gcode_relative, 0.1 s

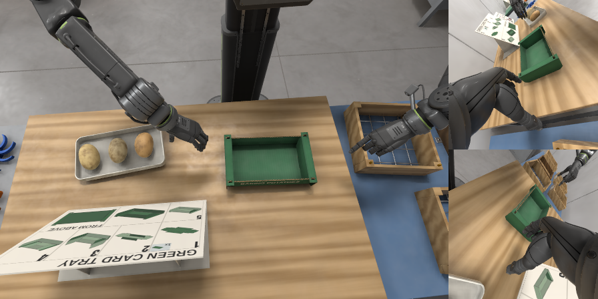R 402 -276 137, 10 -16 -98, 11 98 -15, 71, tips 13 -2 105, 17 82 105, 4 81 105, -10 82 102, -23 79 90. L 478 230 142, 0 0 -100, -27 96 0, 61, tips 13 10 103, 13 -89 104, 5 -37 62, -8 -34 55, -18 -33 50. Base. Camera 685 -216 745, -37 6 -93, 12 99 2

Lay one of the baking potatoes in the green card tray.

T1 G91 G1 X-7.8 Y-21.6 Z2.4 A-0.1 B-1.9 C0.9 S74.1
T2 G91 G1 X0.0 Y0.0 Z0.0 A0.0 B0.0 C0.0 S61.1
